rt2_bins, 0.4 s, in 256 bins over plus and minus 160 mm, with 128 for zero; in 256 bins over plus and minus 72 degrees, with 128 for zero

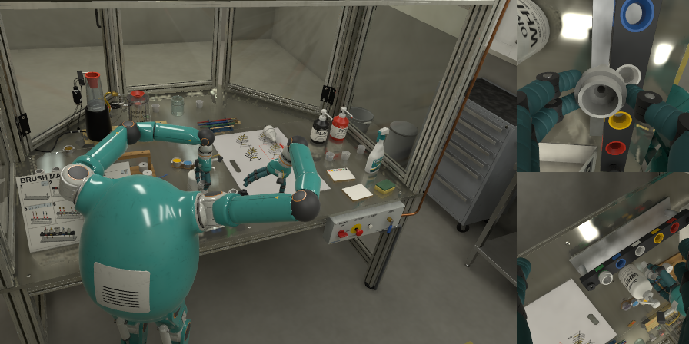R 244 -380 343, 4 41 -91, -20 90 39, 126, tips 0 -75 146, 12 74 147, -12 74 147. L 406 -113 182, -2 0 -100, -82 -57 1, 34, tips 0 25 144, 12 -25 146, -12 -25 146. Base. Camera -1041 -424 1334, 81 5 -58, 13 -99 11

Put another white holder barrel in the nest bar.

0 128 128 128 128 128 128 0 128 128 128 128 128 128 128 128 128 123 96 131 128 128 128 217 128 128 128 128 128 128 128 128 128 128 128 128
